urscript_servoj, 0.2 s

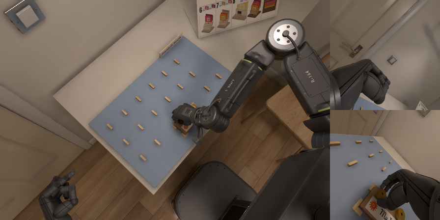R joints 99 31 -120 127 41 -70 105, 442 -59 50, -1 0 -100, 99 12 -1, 22, tips 11 20 104, 20 55 106, 5 56 106, -8 36 47, -18 36 42. L joints 8 57 17 115 104 -41 60, 505 291 340, 25 -97 1, -97 -25 1, 0, tips 18 -37 67, 15 -40 105, 5 -37 63, -8 -34 56, -19 -32 50. Torso joints 706. Camera 342 179 868, 20 -26 -94, -74 -67 3
servoj([1.7290, 0.5446, -2.0970, 2.2182, 0.7135, -1.2178, 1.8271]) # right
rq_move(184) # right
set_thumb([0.011, 0.020, 0.104]) # right
set_index([0.020, 0.055, 0.106]) # right
set_middle([0.005, 0.056, 0.106]) # right
set_ring([-0.008, 0.036, 0.047]) # right
set_little([-0.018, 0.036, 0.042]) # right
servoj([0.1408, 0.9969, 0.2989, 2.0104, 1.8157, -0.7162, 1.0557]) # left
rq_move(255) # left
set_thumb([0.018, -0.037, 0.067]) # left
set_index([0.015, -0.040, 0.105]) # left
set_middle([0.005, -0.037, 0.063]) # left
set_ring([-0.008, -0.034, 0.056]) # left
set_little([-0.019, -0.032, 0.050]) # left
set_torso([0.706])

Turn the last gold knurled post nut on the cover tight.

servoj([1.8182, 0.6568, -2.1939, 2.1831, 0.7452, -0.7573, 1.3014]) # right
rq_move(145) # right
set_thumb([0.012, 0.015, 0.105]) # right
set_index([0.020, 0.063, 0.106]) # right
set_middle([0.005, 0.063, 0.106]) # right
set_ring([-0.008, 0.035, 0.050]) # right
set_little([-0.018, 0.035, 0.045]) # right
servoj([0.1414, 0.9975, 0.2982, 2.0104, 1.8153, -0.7157, 1.0569]) # left
set_index([0.014, -0.040, 0.105]) # left
set_ring([-0.008, -0.033, 0.056]) # left
set_little([-0.019, -0.032, 0.051]) # left
